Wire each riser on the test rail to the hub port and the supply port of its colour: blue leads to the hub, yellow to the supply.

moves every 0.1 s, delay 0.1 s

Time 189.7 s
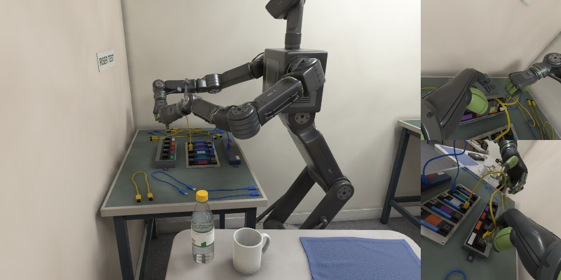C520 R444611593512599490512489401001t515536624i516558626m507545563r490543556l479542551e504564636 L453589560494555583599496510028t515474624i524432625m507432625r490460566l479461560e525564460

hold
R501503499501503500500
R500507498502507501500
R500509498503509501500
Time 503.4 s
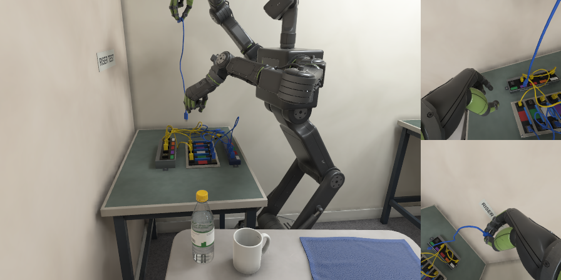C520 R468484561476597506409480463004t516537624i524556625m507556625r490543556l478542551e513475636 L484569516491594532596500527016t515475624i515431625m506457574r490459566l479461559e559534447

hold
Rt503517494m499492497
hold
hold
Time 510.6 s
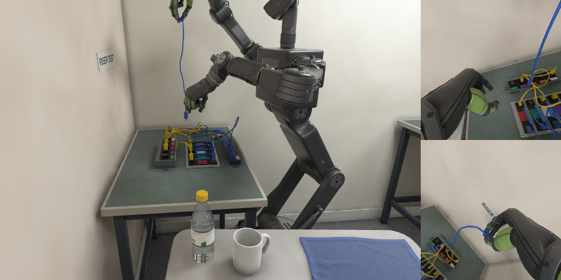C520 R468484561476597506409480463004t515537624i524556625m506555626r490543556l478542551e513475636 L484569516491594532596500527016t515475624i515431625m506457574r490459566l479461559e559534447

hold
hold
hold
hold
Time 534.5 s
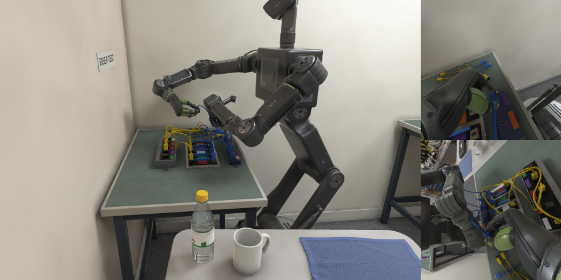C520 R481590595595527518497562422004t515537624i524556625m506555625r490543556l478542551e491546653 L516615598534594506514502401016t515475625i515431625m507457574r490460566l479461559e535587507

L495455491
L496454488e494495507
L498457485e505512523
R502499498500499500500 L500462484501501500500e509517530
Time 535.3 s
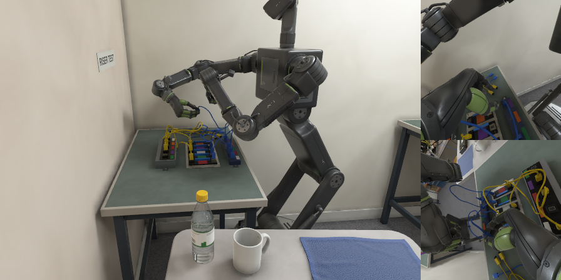C520 R481592590592529526502563423004t515537624i524556625m506555625r490543556l478542551e489547646 L513584591532594515505514401016t515475625i515431625m507457574r490460566l479461559e534586510

R502501490 L496468493525514497500e493488482
L492466492525512491500e492486485
R501499501500500501500 L487464490523508484500e491484486
L483465487520503479500e493485485
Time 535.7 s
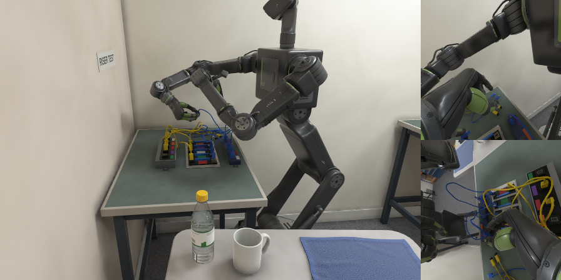C520 R481593587589531532504565424004t515537624i524556625m506555625r490543556l478542551e488546643 L511570588543581540491548413016t515475625i515431625m507457574r490460566l479461559e530580503

L479470482515495476500e496487480
Rt501517494 L476476480510489474500e501488473
L475487480505484475500e505488466
L476497481500480478500e510489462
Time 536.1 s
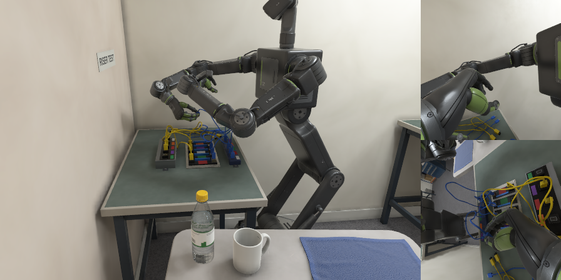C520 R481593587589532532504565424004t515537624i524556625m506555625r490543556l478542551e488546643 L501558582561552560520563425016t515475625i515431625m507457574r490460566l479461559e530575492

L479506484497477480500e516495463
L483512487495476483500e519500467
L488517490492475485500e520494465
L491518493491474488500e516478461
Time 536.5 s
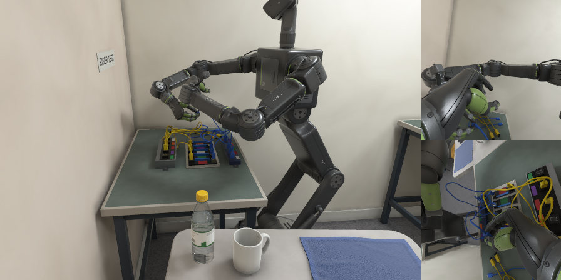C520 R481593587589532532504565424004t515537624i524556625m506555625r490543556l478542551e488546643 L491561576550539577560548436016t515475625i515431625m507457574r490460566l479461559e538572476

L495516497491476491500e508459463
L497515499491479492500e499442470
L498513500490480493500e492429481
L498515500489480494500
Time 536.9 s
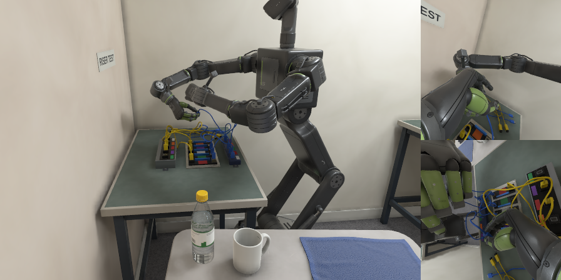C520 R481593587589532532504565424004t515537624i524556625m506555625r490543556l478542551e488546643 L488568575529545585584530455016t515475625i515431625m507457574r490460566l479461559e539549463

L499515500488479495500
L499516500486477495500e484425521
L499517501484475495500e483433532
L500518501483475496500e482450540
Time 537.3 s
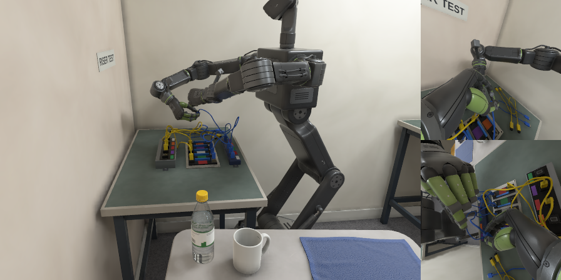C520 R481593587589532532504565424004t515537624i524556625m506555625r490543556l478542551e488546643 L486575575506558581597517481016t515475625i515431625m507457574r490460566l479461559e533519470

L500517502483476497500e482466542
L501513502485480497500e484481536
L502511503488485498500e486495528
L502510503493492499500e490508513
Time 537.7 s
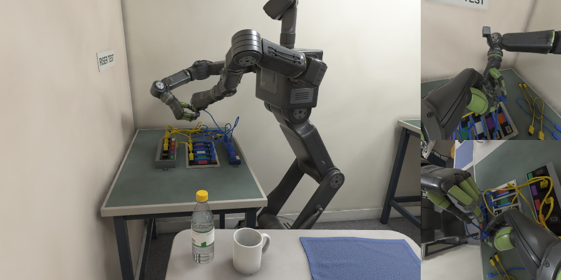C520 R481593587589532532504565424004t515537624i524556625m506555625r490543556l478542551e488546643 L485582575485574565599511510016t515475625i515431625m507457574r490460566l479461559e526510484

L501512502e493521501
L500509501500499500500e496522494
L501504501e498516494
Le499508497
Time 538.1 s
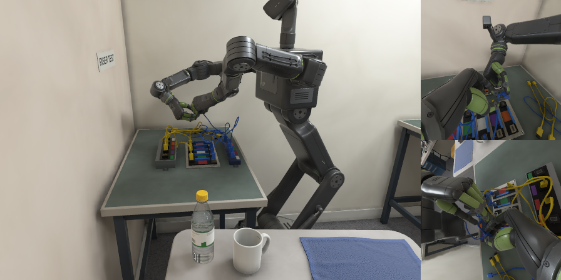C520 R481593587589532532504565424004t515537624i524556625m506555625r490543556l478542551e488547643 L485587576483577561598511514016t515475625i515431625m507457574r490460566l479461559e524517484

hold
L501499500
hold
Lt500499499
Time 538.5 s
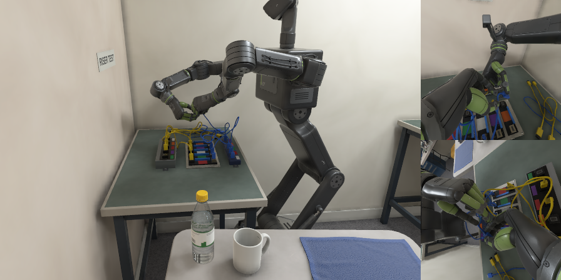C520 R481593587589532532504565424004t515537624i524556625m506555625r490543556l478542551e488546643 L485587576483577561598511514016t515475625i515431625m507457574r490460566l479461559e524518484

L500503505502502500500e498513499
L498507513504503500500e496528497
L497508515505504500500e497535496
Rt502517494 L497508516505504500500e497532499
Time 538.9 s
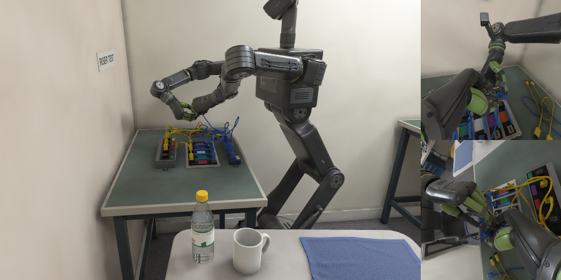C520 R481593587589532532504566425004t515537624i523556625m506555625r490543556l478542551e488547643 L484589579485575564599510512016t515475624i515432625m507457574r490460566l479461559e523527483

L498505513t500499500e497524502
L500502511502501501500e496512506
L501500506t500499501e498505505
L501499502
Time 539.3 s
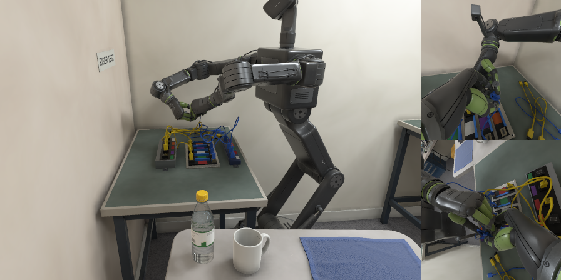C520 R481592587589532532504565424004t515537624i524556625m506555625r490543556l478542551e488546643 L483591585487572568599510509016t514475624i515432625m507457574r490460566l479461559e522533484

hold
Lt501495500i500503500
Lt501493500i500504500
Li500505500
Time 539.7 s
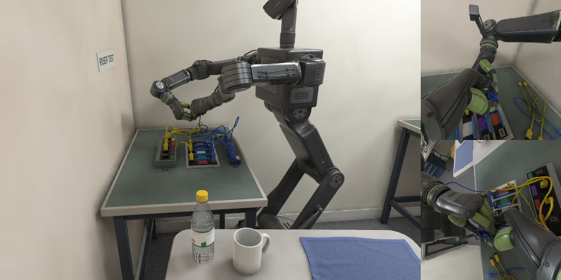C520 R481593587589532532504565424004t515537624i524556625m506555625r490543556l478542551e488546643 L483591585486572568599510509013t515473625i515433625m507457574r490460566l479461559e522533484

Lt500494499i500505500
Lt500493499i500505500
Li501506500
Lt500498500i501507500
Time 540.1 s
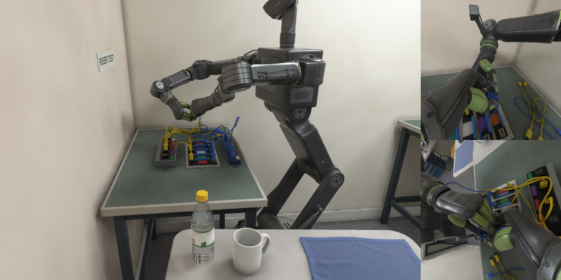C520 R481593587589532532504565424004t515537624i524556625m506555625r490543556l478542551e488546643 L483591585486572568599510509008t515470625i515437626m507457575r490460566l479461559e522533484

Lt500499499i501508499
Lt501494499i501505499
Lt501488497i501509497m500500498r500500499l500500499
Lt500494498i501506498m500499500r499500500l500499500
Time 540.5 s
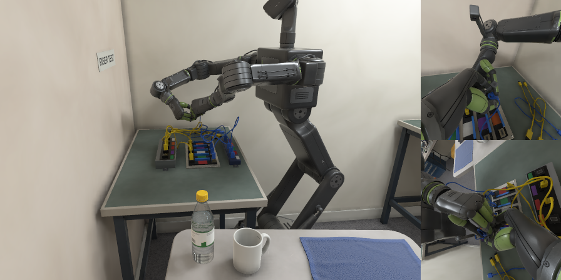C520 R481593587589532532504565424004t515537624i524556625m506555625r490543556l478542551e488546643 L483591585486572568599510509008t515472625i515440626m507457575r490460566l479461559e522533484

Lt501490497i502511497m500500498r500500499l500499499
Lt500488497i502514496m500500497r500500497l501500497
Lt500492498i501510497l501500497
Lt500494499i501508498m500500497r500500497
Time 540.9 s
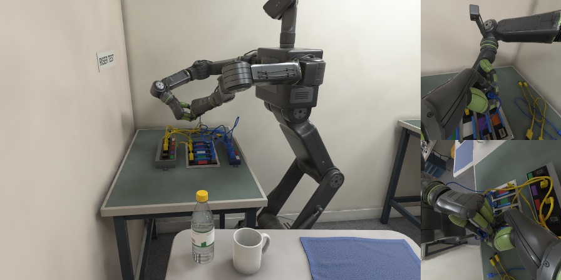C520 R481593587589532532504565424004t515536624i524556625m506555625r490543556l478542551e488546643 L483591585486572568599510509005t515469624i516442626m507457572r490460563l479461557e522533484

Lm500500497r500500497l500500498
Lm500500497l500499498
Lt500493498r500499498
hold
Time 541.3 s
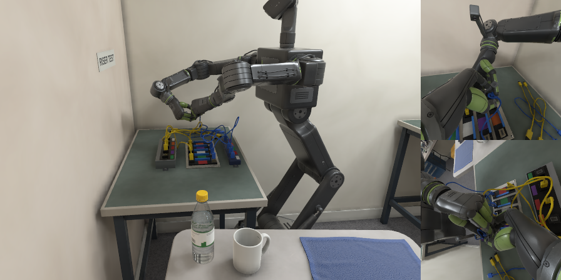C520 R481593587589532532504565424004t515536624i524556625m506555625r490543556l478542551e488546643 L483591585486572568599510509006t515470625i516441626m507456568r490460560l479460554e522533484

Lm500500499
Lt500495499i501506498m499500500r500500501l500500501
Lt500500499i500498499m500500502r500500502l500500502
Lt500504500i500492499m500500502r500502504
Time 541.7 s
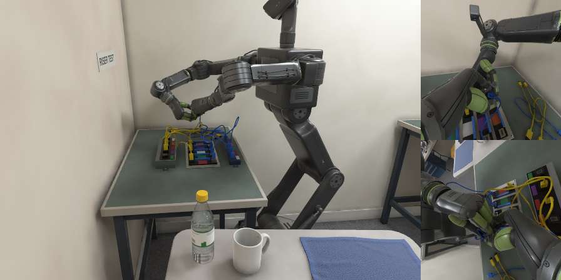C520 R481593587589532532504565424004t515536624i524556625m506555625r490543556l478542551e488546643 L483591585486572568599510509006t515470625i516441626m506456568r490459560l479460555e522533484

Lt500505500i500491499m500500502l500500502
Lt500505500i499492499m500500502r500501503
Lm500500502l500500502
Lt501502500i500499500m500500502
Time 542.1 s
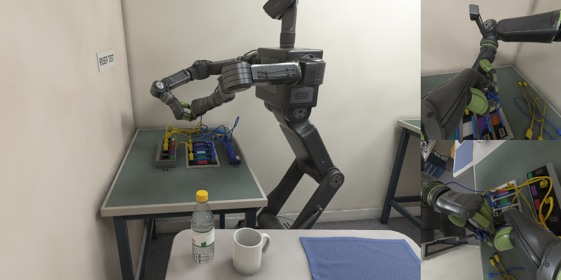C520 R481593587589532532504565424004t515537624i524556625m506555625r490543556l478542551e488546643 L483591585486572568599510509016t514475624i515431625m507456571r490461564l478460557e522533484

Lm500500502r500499501
L502496494i500501500m500500502l501501502
L503491488i500501500m500500502
L503490479l500501501
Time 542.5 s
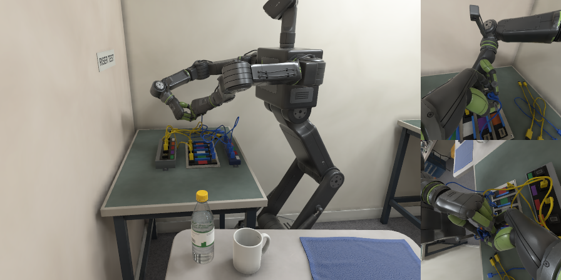C520 R481593587589532532504565424004t515537624i524556625m506555625r490543556l478542551e488546643 L484590584486572568599510509018t515476624i515431625m507457573r490460566l479460559e523532482

Rt502518494i499493498m499491496 L504491473t501499500e514489478
L504494478e512492482
L503497489t500498500
hold
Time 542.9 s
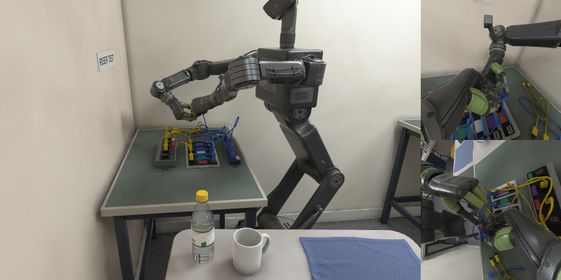C520 R481593586589532532504565424004t516537624i524556626m506556626r490543556l478542551e488546643 L485587575486572568599510509017t515476624i515431625m507457574r490460566l478461560e528529474

hold
hold
hold
hold
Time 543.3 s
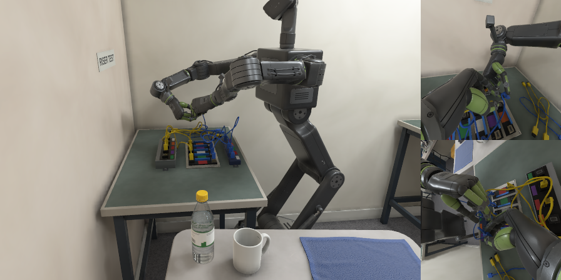C520 R481593587589532532504565424004t516537625i524556626m506556626r490543556l478542551e488546643 L484587575486572568599510509016t515475624i515431625m507457574r490460566l478461560e528529474

hold
L502494504501496496500
L502490509502491492500
L502491513502490491500
L501496513501492492500
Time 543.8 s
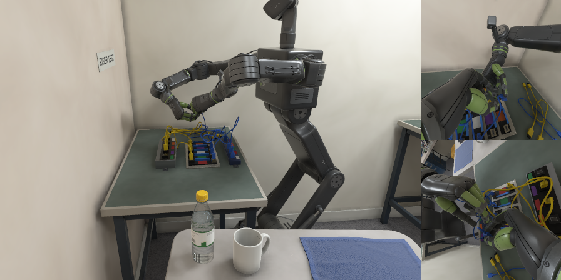C520 R481593587589532532504565424004t516537625i524556626m506556626r490543556l478542551e488546643 L485585578486572568598501519016t515475624i515431625m507457574r490460566l478461560e525526479

L500503512500495495500e491498517
L499507510e492504515
L499509508500502502500e495509508
L499509507500504504500e497510503
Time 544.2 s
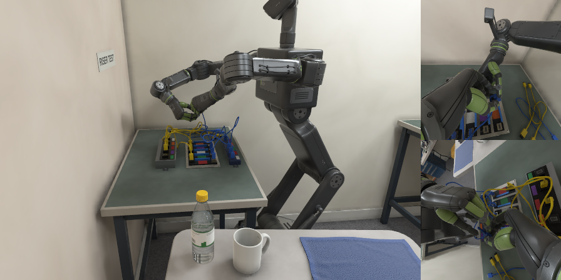C520 R481593587589532532504565424004t516537625i524556626m506556626r490543556l478542551e488546643 L484587583486572568598498522016t515475624i515431625m507457574r490460566l478461560e522527485

L500508505499506506500
L501505504499506506500
L502503501499504505500
L501501500500503503500
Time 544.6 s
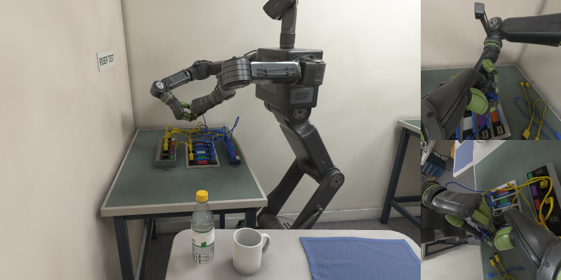C520 R481593587589532532504565424004t516537625i524556626m506556626r490543556l478542551e488546643 L484590585486572568599505515016t515475624i515431625m507457574r490460566l478461560e522531485

hold
L501499499
hold
Lt500495500i500503500
hold
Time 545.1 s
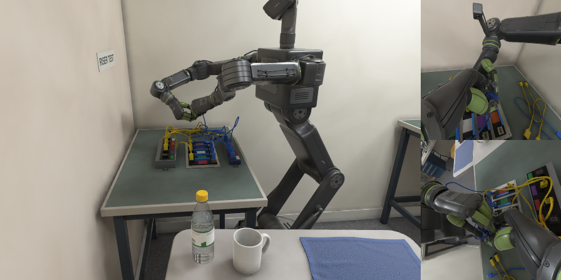C520 R481593587589532532504565424004t516537625i524556626m506556626r490543556l478542551e488546643 L484590585487572568599506513016t515474624i515431625m507457574r490460566l478461560e522532485

Lt500495500i500503500
Lt500496500i500504500
Lt500496500
Lt500501500i500504500
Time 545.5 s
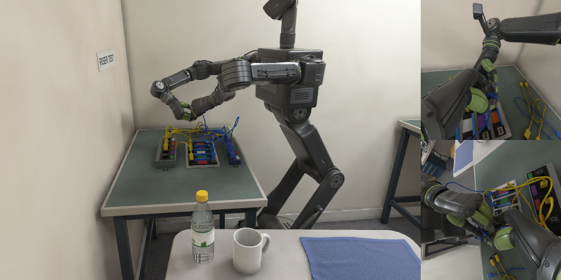C520 R481593587589532532504565424004t516537625i524556626m506556626r490543556l478542551e488546643 L484590585487572568599506513008t515469625i515435625m507457574r490460566l478461560e522532485

Li500505500
Li500505500
Li501506500
Li501507500
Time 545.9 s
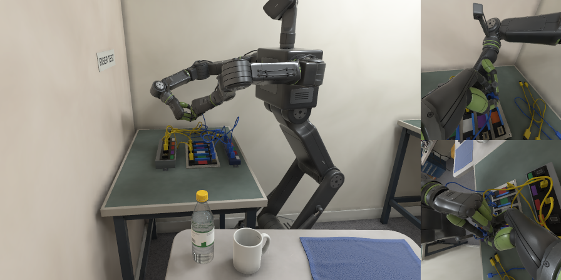C520 R481593587589532532504565424004t516537625i524556626m506556626r490543556l478542551e488546643 L483590585486572568599506513008t515470625i515438626m507457574r490460566l478461560e522532485

Lt500499500i501507500
Li501509499
Lt500495499i501508498
Lt500490498i502513496m500500498r500500498l501500498
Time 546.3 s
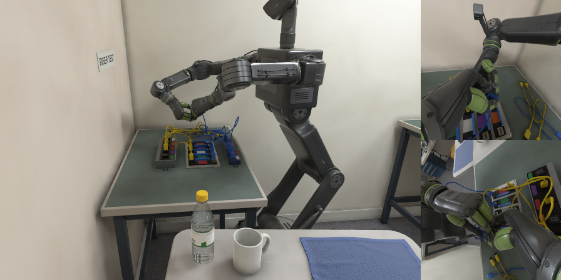C520 R481593587589532532504565424004t516537625i524556626m506555626r490543556l478542551e488546643 L483590584486572568599506513007t515471625i515441627m507457574r490460566l478461560e522532485

Lt501485496i503516494m500500497r500500497
Li503516494m500500497l501500497
Lm500500497r500500497
Lm500500497r500500497l501500497
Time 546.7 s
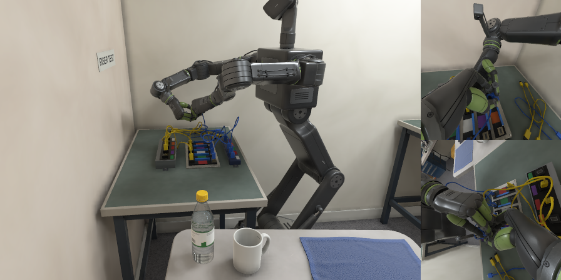C520 R481593587589532532504565424004t516537625i524556626m506555626r490543556l478542551e488546643 L483590584486572568599506513005t515469625i516442627m507456570r491460562l479461557e522532485

Lm500500497r500500497
hold
Lm500500497r499500497l500500498
Rt500509497i499496498m500496498
Rt500501500i500499500m500499500 Lm500500497r500499498l500499498
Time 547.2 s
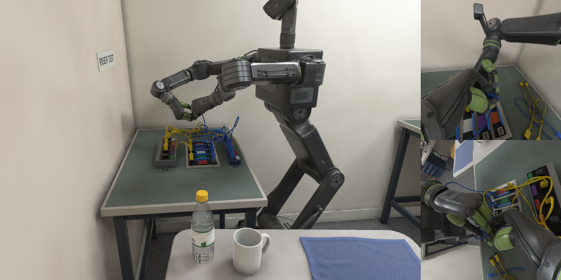C520 R481593587589532532504565424004t516536625i524556625m506555626r490543556l478542551e488546643 L483590585486572568599506513005t515469625i516442627m507456566r490460558l479461553e522532485

Rt500498500i500502500m500502500
Rt500496500i500504500m500504500 Lm500499498l500499499
Rt500491499i500511499m500511499r500499502l500499501 Lt500490497i501513496r499499499l500499499
Rt500489499i500511500m500512500r500497503l501497503 Lt500493498i501509497m500499500r499498500
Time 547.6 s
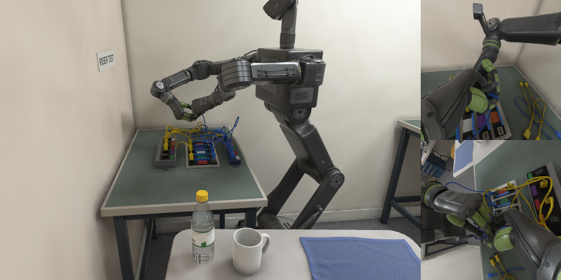C520 R481593587589532532504565424015t516531625i524561625m506561625r490542556l478542551e488546643 L484590585487572568599506513005t515469625i516442626m507455564r490459557l479459552e522532485

Rt499493499m500508500r500498506l501498505 Lm500500501l500500501
Rt499498500i499502500r500499504l500499503 Lm500501502r500499501
Rl500500502 Lm500501502r500500502l500500502
Rt500501500r500500502l500500502
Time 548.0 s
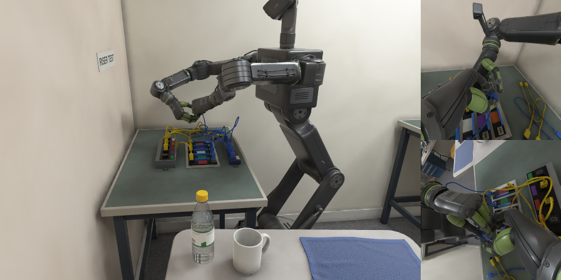C520 R481593587589532532504565424029t515524624i523568625m506569626r490540562l478539556e488546643 L484590585487572568599506513006t514470625i516443626m507456566r490458559l478459553e522532485

R498498498t500501500
R490495495r500500502l501500502
R482492492r500500502
R477490490r500500502l500500502
R484494497501500501500r500500502l500500502 L507494501497500500500e499496502
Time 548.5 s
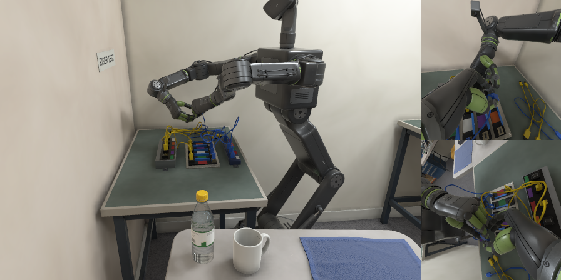C520 R475591585589532532504565424028t515525624i523568625m506569626r490540564l479539558e486546634 L484590585486572568599506513006t514470625i516443626m507456566r490458559l478459554e522532485

R499501510502500503500 L518486504492499499500e497491507
R512508525503500505500e504495530 L531481509487499497500e494486516
R519512535504500506500e508494540 L542480512482500496500t501491498i501510497m500500501e492475527
R520512535504500506500 L547491510480500496500t501490498i501511497e490471536
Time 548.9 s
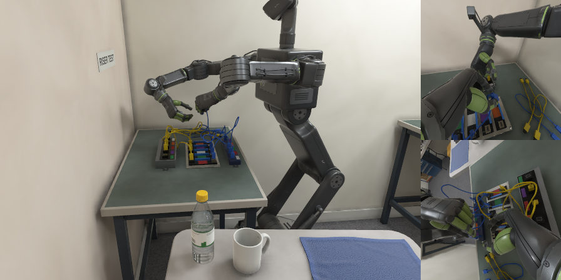C520 R475592591588535533501568427028t515525624i523568625m506569626r490540566l479539560e488544644 L492585586488581558599505514006t514470625i516443626m507456566r490458559l478459554e519525492

R517512530504501506500 L544511504479500496500t501489497i502512496m500499499r500500499l501500499
R513510523503501505500 L531529498479500496500t501488497i502513496m500499498r500499498l500500498e490511536
R510507516502500503500 L512541494480500495500t501489497i502512496m500500497r500499497e491537523
R506503509502500502500e502500507 L496546493481499495500t501490498i502510497m500500498e494551516
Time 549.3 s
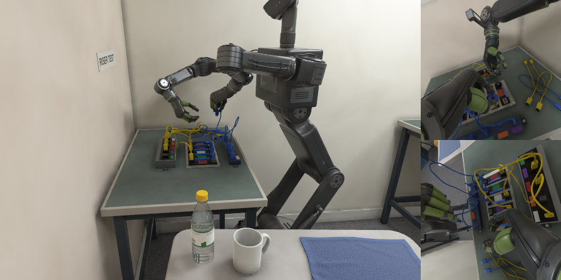C520 R481598603585540534495571430028t515525624i523568625m506569626r490540566l479539560e492543656 L508592587493595530599503512006t514470625i516443626m507455565r490457558l478459552e515528506

R503500503501500501500 L486545493481499496500t501492498i501509497m499500500r500501500l501500500e498552514
L483539494483500497500t501491498m500500502r500501501l501500501e501545511
L485530496487500498500t501492498r500500502e503536509
L488521497493500499500t501490498i501510497r500500501e504527504
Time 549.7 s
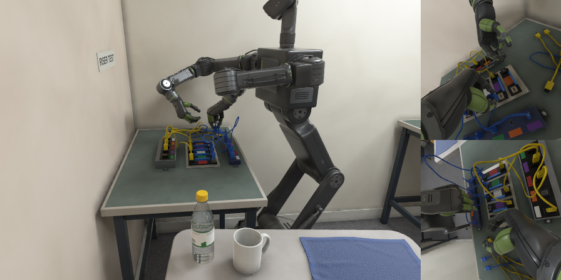C520 R482599605585540535494572431028t515525624i523568625m506569626r490540566l479539560e493543658 L502611583500600505599500513006t514470625i516443626m507455565r490458558l479459552e515547511

L490515497497500500500t501492498i501509497e505523498
L493510497l500500501e505520496
L497505498m500500501r500500501e504515497
Le503510498
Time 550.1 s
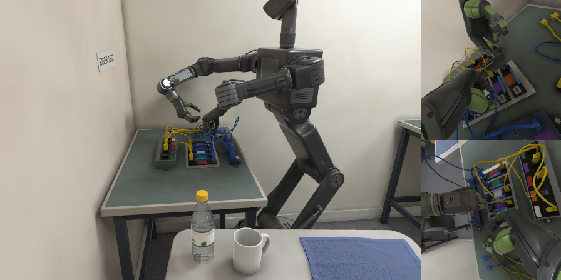C520 R482599605585541535494572431028t515525624i523568625m506569626r490540566l479539560e493543658 L498618582500600500599500513006t514471625i516443626m507455566r490458558l478459553e517556510

hold
hold
L501499499
hold
